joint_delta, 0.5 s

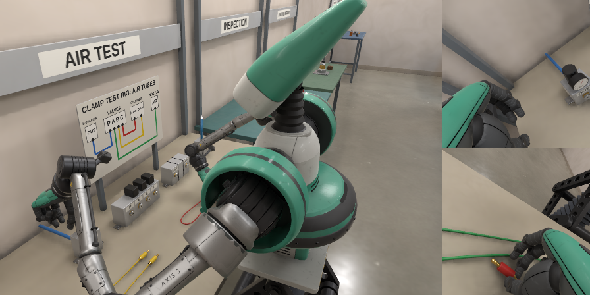R joints 78 55 -112 79 -69 87 32, 350 -339 16, -1 0 -100, -97 23 1, 14, tips 16 35 124, 23 76 125, 6 51 126, -10 40 65, -21 39 58. L joints 38 48 -25 116 42 -90 35, 500 243 254, 0 0 -100, -100 0 0, 24, tips 15 -27 124, 24 -66 125, 6 -66 125, -10 -41 66, -21 -39 60. Torso joints 371. Base. Camera -136 691 798, 37 -82 -44, -91 -41 1

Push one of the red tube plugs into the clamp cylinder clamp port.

R546518504550462554467486t500508498i500495500m499496498r500500494l501501497 L498502502501501501500501t500501500i500500500m500500500r500500499l500500500 B500500500
